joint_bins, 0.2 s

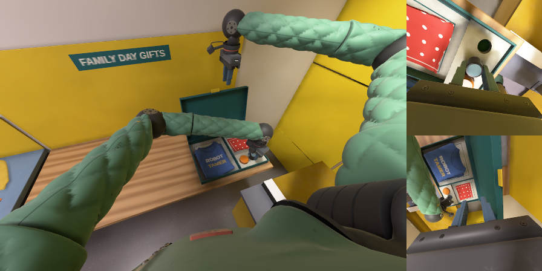R joints 106 61 -98 113 99 -93 -38, 703 -334 410, 0 0 -100, 100 1 0, 30. L joints 74 -17 -105 85 73 -76 32, 468 -446 45, 1 -5 -100, -96 -27 1, 35. Torso joints 767. Base. Head -18 48. Camera 139 -33 723, 63 -20 -75, -31 -95 0

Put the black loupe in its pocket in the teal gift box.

128 128 128 128 128 128 128 70 128 128 126 127 128 130 128 66 129 128 128 128 128 128
